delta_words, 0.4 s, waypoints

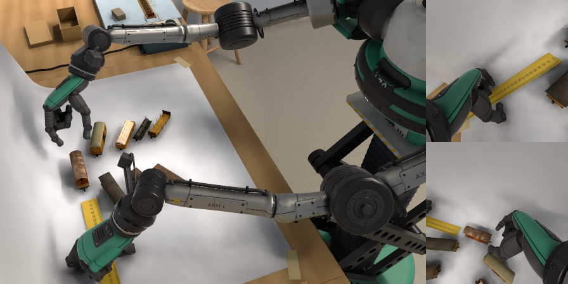R -307 650 639, 17 90 -40, -93 1 -36, 26, tips 15 18 124, 15 75 125, 6 43 74, -10 40 66, -22 39 60. L -201 727 380, -1 100 3, 93 0 38, 28, tips 16 -17 107, 16 -77 107, 6 -44 74, -10 -40 66, -21 -39 60. Camera 723, 0 72 69, 100 -1 0

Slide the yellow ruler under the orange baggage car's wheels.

R away 1 open 1i499500500m500500500r500500499l500500500 L right 2 down 6 tipaway 0 close 9t501494500i501507501m500500500r500500500l501500500
